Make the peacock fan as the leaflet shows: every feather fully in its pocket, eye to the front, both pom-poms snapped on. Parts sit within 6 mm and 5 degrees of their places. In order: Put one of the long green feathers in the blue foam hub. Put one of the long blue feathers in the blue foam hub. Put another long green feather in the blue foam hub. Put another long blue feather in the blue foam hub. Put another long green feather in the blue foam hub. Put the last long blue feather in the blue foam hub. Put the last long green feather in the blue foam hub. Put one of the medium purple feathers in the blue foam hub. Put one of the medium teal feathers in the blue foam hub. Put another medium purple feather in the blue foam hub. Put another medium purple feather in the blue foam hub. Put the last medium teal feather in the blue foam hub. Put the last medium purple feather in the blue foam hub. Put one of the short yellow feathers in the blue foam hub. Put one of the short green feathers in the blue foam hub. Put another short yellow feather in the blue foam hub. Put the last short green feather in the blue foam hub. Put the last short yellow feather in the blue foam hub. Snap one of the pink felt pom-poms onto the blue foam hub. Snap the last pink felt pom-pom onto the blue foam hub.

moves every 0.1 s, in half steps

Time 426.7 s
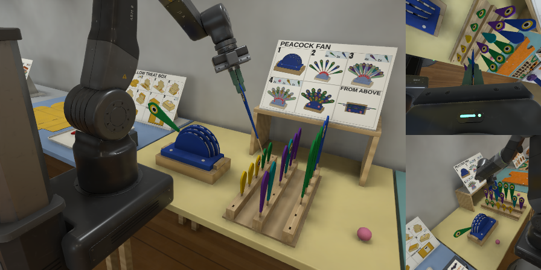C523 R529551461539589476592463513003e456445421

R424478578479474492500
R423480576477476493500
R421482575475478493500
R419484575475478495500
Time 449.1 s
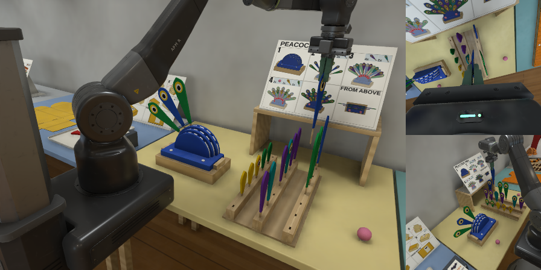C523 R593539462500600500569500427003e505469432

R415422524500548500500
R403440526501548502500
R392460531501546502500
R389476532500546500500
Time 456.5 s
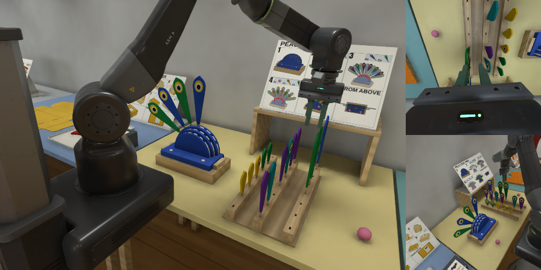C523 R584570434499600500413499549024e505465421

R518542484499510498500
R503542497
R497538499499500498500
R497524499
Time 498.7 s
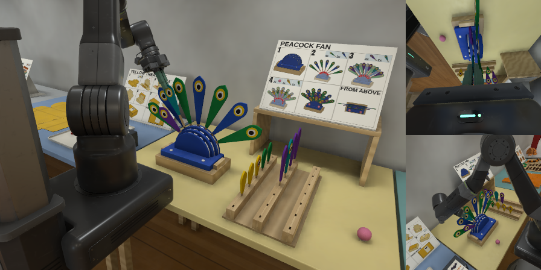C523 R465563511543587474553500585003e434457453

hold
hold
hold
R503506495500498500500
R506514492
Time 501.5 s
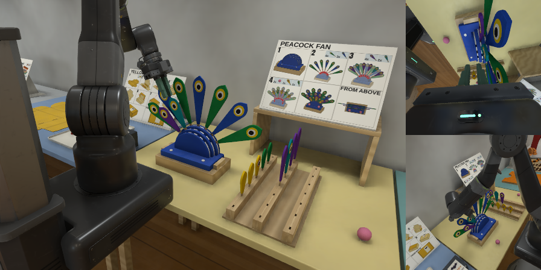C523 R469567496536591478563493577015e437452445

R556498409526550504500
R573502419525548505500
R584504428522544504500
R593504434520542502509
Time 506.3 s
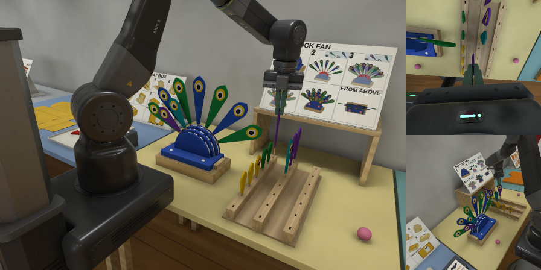C523 R558563450503600499595497467003e486455425

R414436539497456497500
R407448537495456497500
R402458536495456497500
R398466536496458499500
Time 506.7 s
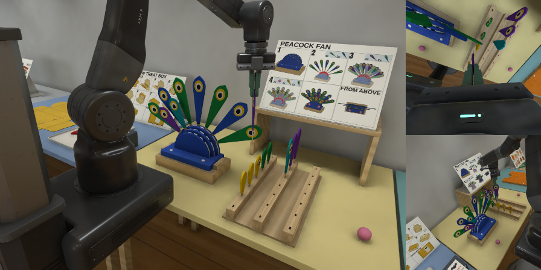C523 R538553458506600497600494500003e469447421

R396474536496460499500
R397480538496458499500
R396486543496458499500
R397490546494458500500
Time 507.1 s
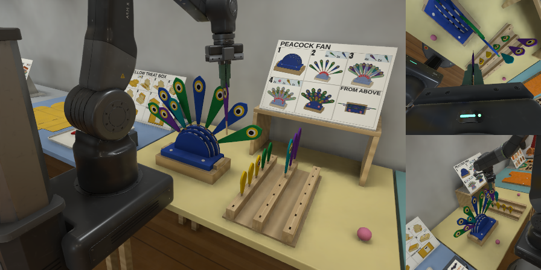C523 R515549467509599495595493532003e455443416

R401494552494458500500
R406498561494458500500
R412500569494456500500
R419502577492454500500
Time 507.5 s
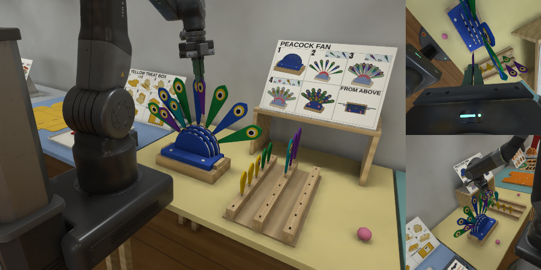C523 R496548480512599493579495561003e448443416

R429506583492452500500
R444510582492454500500
R460516573494462502500
R475522556496472501500
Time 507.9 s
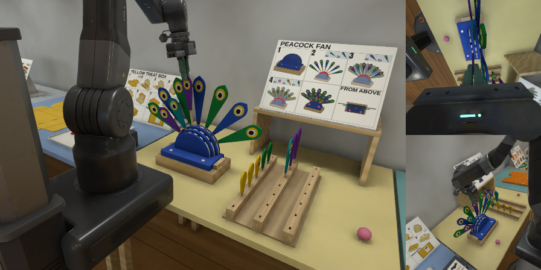C523 R484551497515598491556499583003e447445427

R490526530498484501500
R501522510
R503510501
hold
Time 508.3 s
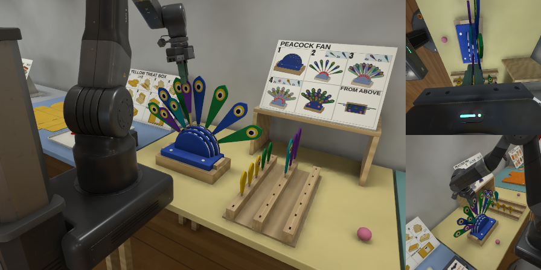C523 R484555499515598491552500585003e447447433

hold
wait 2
R503500497
hold
hold
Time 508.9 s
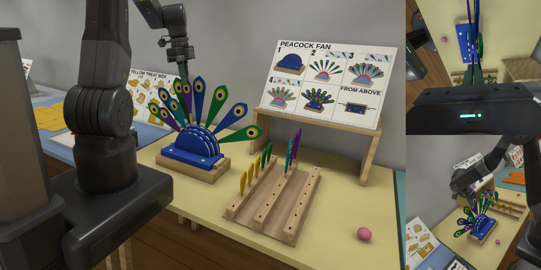C523 R484555499515598491552500585003e447447433

hold
R501508496
R503518495
R503522495
R505524494
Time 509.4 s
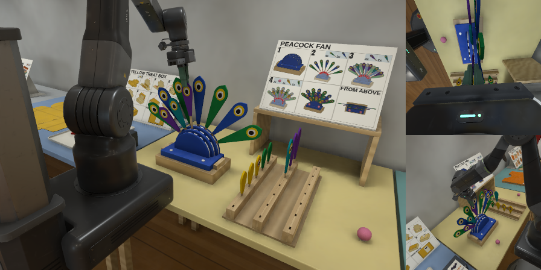C523 R485558499515598491553500585003e448447434

R505532494
R506540494
R506540494
R505532496
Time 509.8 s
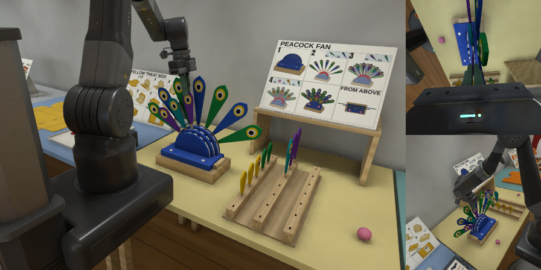C523 R486566498515598491553500585003e449449439

R503518497
hold
hold
R499502498500500500512
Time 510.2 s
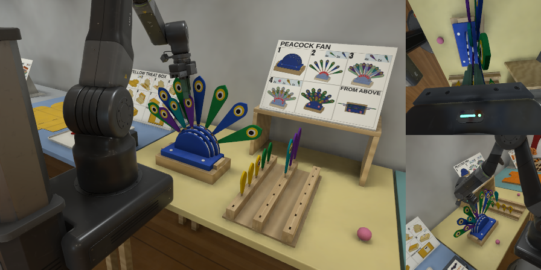C523 R486568498515598491553500585003e449450440

hold
hold
hold
hold
hold
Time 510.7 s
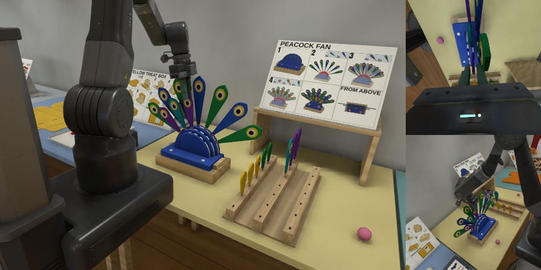C523 R486569498515598491553500585015e449450440

R497486497
R493466498
R491458484503504501500
R488464455503512503500
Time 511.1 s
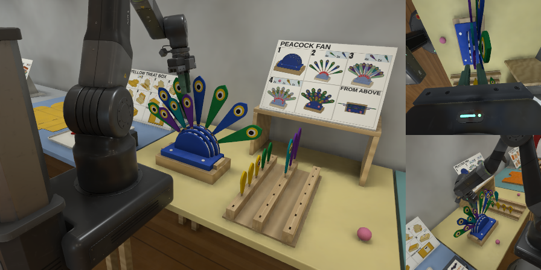C523 R485562496514599492555499584015e448448436

R500478427505528503500
R527490410509546501500
R557500407511554501500
R579504417509552501500
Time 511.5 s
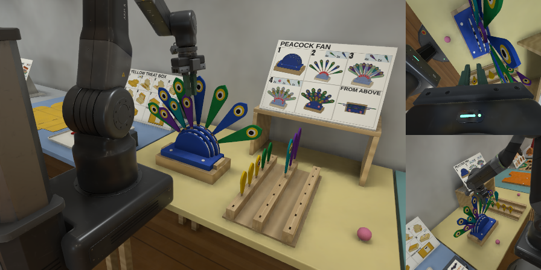C523 R493561477510599494579495561015e449444422

R594508431506548500509
R602508443504544501500
R607508452504540501500
R612510461504536501500
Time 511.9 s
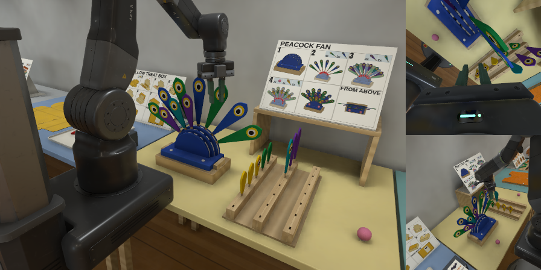C523 R515563466507600496594495532024e457444421

R616514470504534499500
R617516478504534499500
R617518485503534501500
R619520491503534501500
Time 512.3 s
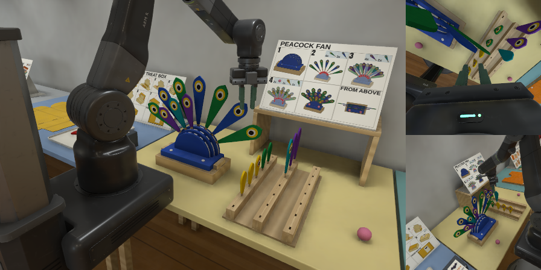C523 R540566461505600497600496507024e472449427

R616524497502536499500
R614528502504536499500
R612534509504538501500
R610540516503540501500
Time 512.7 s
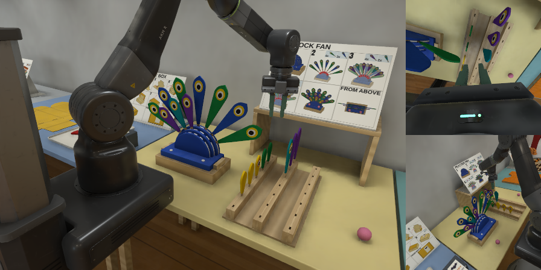C523 R565573463502600498598497478024e491460433

R601548521503542501500
R590558527504544501500
R568562525504538501500
R542562521503526501500
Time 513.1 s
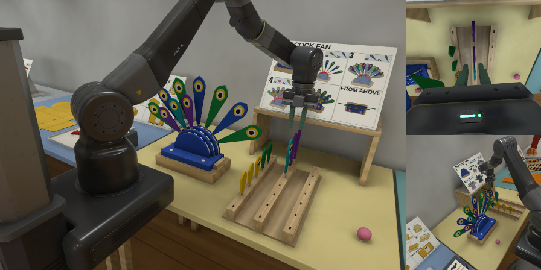C523 R583586468500600500587500451024e508476440

R519554513500514500500
R504542505
R498526501
hold
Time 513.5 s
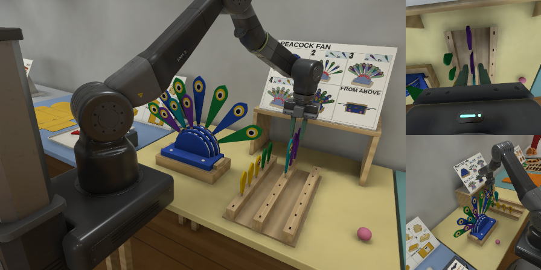C523 R585594469500600500585500447024e513483443

hold
R498498501
hold
R496498501
R494498502
R492498502502500499476
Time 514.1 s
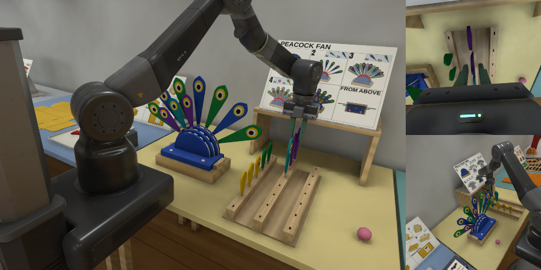C523 R585594470500600500585500447024e513483443

hold
hold
hold
hold
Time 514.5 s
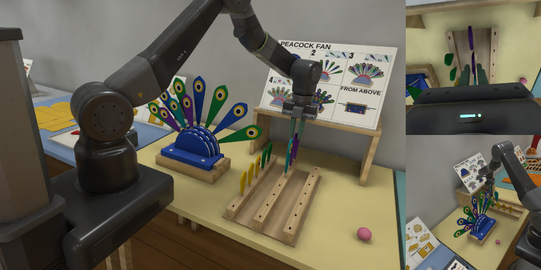C523 R584594470500600500585500447006e513482443

hold
hold
hold
R497484499
R497462499
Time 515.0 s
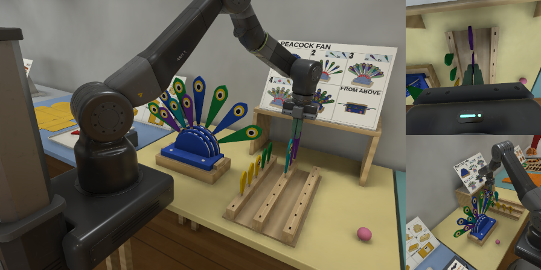C523 R584594470500600500585500447003e513482443

R497440499
R496426499
R485416498500490500500
R467406494501474502500
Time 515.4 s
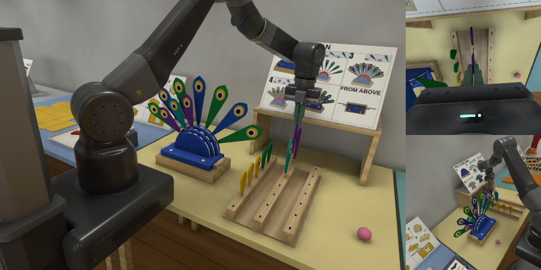C523 R584579470501600501587500450003e507475440

R446408481501458504500
R431420465504446505500
R418436452504442505500
R411446442506444505500
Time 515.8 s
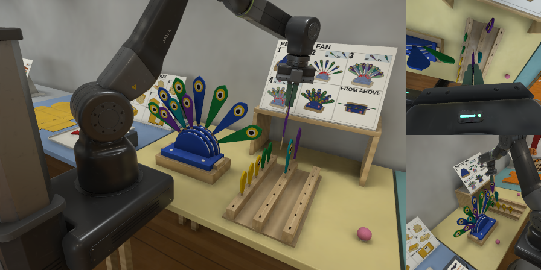C523 R570561463497600503599503485003e494461431

R404456442506446505500
R397464446506446505500
R392470462506444505500
R386472485506444505500
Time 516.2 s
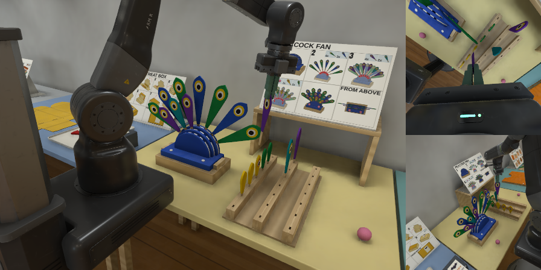C523 R548553452493600505596505526003e477449420

R387478512507446502500
R390484538507448502500
R401488560508452504500
R411492578508456504500
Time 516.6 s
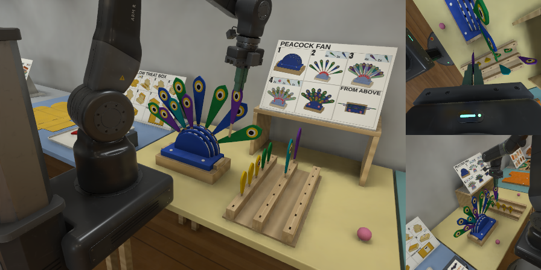C523 R525549458489599507579504561003e462444415

R421498589509460501500
R428504593509462501500
R440510590507468502500
R453514579506476500500
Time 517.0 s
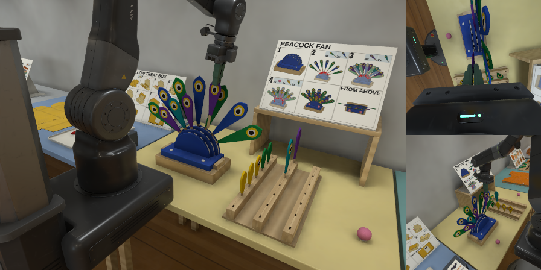C523 R510550477486599508559502581003e458444420

R468518558504486501500
R479522534503494501500
R490518516502498499500
R497510505
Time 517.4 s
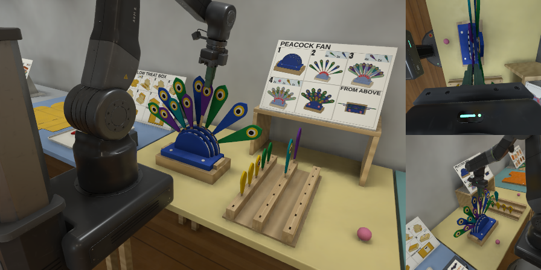C523 R505554486485599509553500585003e459446425

R498502501
hold
hold
hold
R497506499501498502500
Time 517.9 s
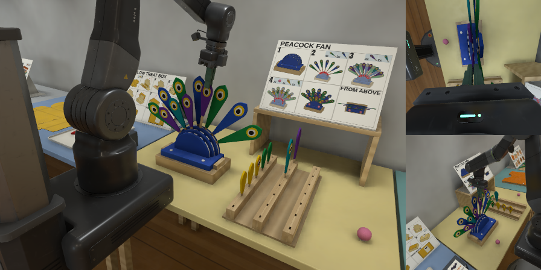C523 R505555486486599509553500585003e459446425

R496514499501498504500
R496522499
R496526501
R494534502
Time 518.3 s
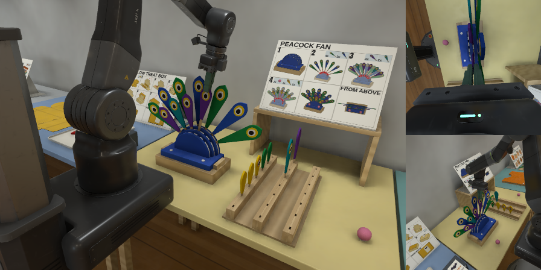C523 R504559487484598510552500585003e461447428

R492540502
R492540502
R494534502
R496520499
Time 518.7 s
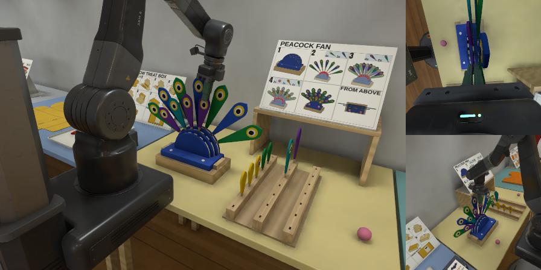C523 R503568488484598509552500585003e463449432

hold
hold
R499500498500500500512
hold
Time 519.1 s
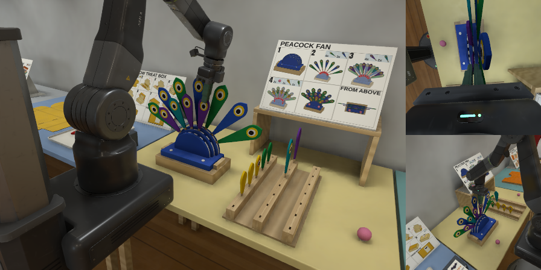C523 R503568487484598510552500585003e463449432

hold
hold
hold
hold
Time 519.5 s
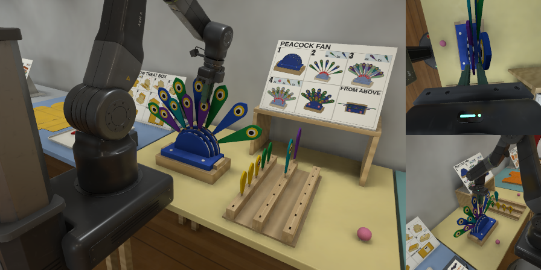C523 R503569487484598510552500585015e463449433

R499486498
R503466495
R500458481498510501500
R493466463497524503500
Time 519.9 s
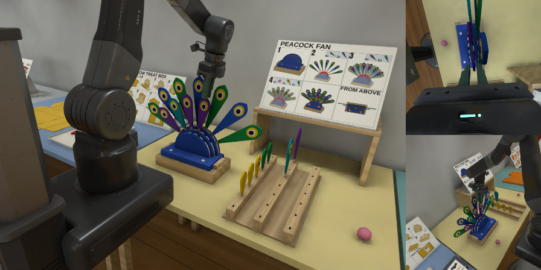C523 R503563486484598510554501584015e461447429

R494484445493540504500
R507502435491552505500
R534516433489560504500
R563526434488560502500
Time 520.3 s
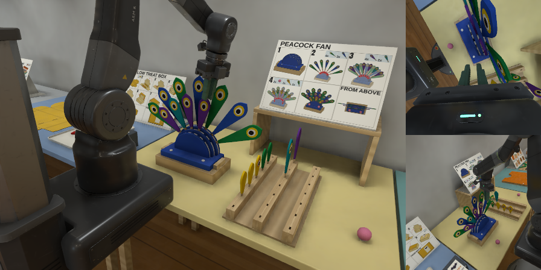C523 R506563473484598510581507558015e460445422

R587530442487556500509
R600532452488552495500
R608530464487548493500
R610528470489544493500
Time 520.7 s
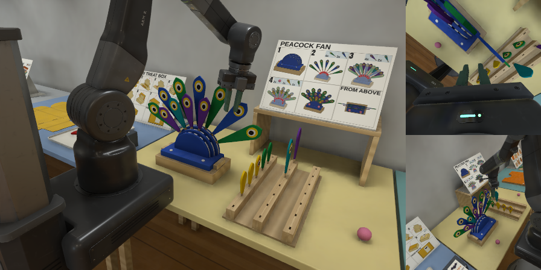C523 R527569463489599506597509521024e472449426

R612528476491542490500
R613528480491542490500
R615530485493542492500
R615532487493544492500
